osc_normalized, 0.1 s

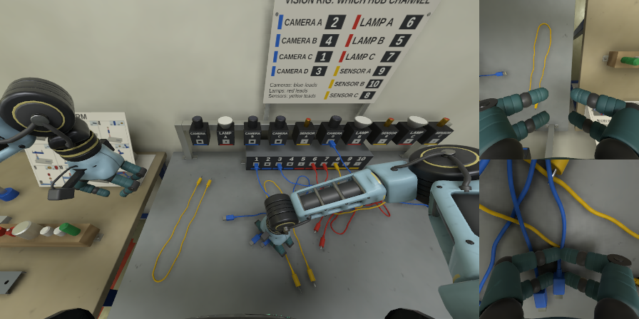R 313 -112 -7, 5 -7 -100, -80 -61 0, 0, tips 19 -4 109, 19 8 108, -19 12 107, -19 -13 107. L 345 288 236, -1 0 -100, 0 100 0, 25, tips 19 21 109, 19 -21 109, -19 -21 109, -19 21 109. Base. Head 0 47. Camera 132 1 574, 68 0 -73, 0 -100 0

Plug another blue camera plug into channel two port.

[0.000, -0.001, 0.028, 0.000, 0.000, 0.000, 1.00, 0.000, 0.000, 0.000, 0.000, 0.000, 0.000, 0.000, 0.000, 0.000, 0.000, 0.000, 0.000, 0.000, 0.000, 0.000, 0.000, 0.000, 0.000, 0.54, 0.000, 0.000, 0.000, 0.000, 0.000, 0.000, 0.000, 0.000, 0.000, 0.000, 0.000, 0.000, 0.000, 0.000, 0.000, 0.000, 0.000]
